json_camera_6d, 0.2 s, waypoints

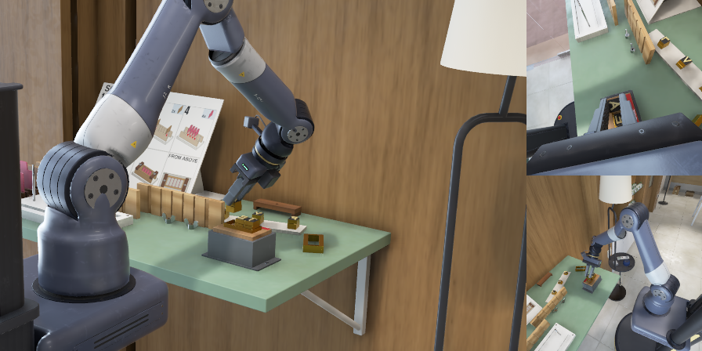R -60 45 1703, -53 67 52, 56 -18 81, 21. Base. Camera 580, 4 -97 -24
{"arm": {"position": [-0.060, 0.045, 1.703], "rotation": [-0.632, -0.723, 0.279, 0.563, -0.181, 0.806], "gripper": 0.021}, "base": [0.000, 0.000, 0.000]}

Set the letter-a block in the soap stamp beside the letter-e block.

{"arm": {"position": [-0.060, 0.046, 1.702], "rotation": [-0.633, -0.722, 0.280, 0.561, -0.179, 0.808], "gripper": 0.000}, "base": [0.000, 0.000, 0.000]}
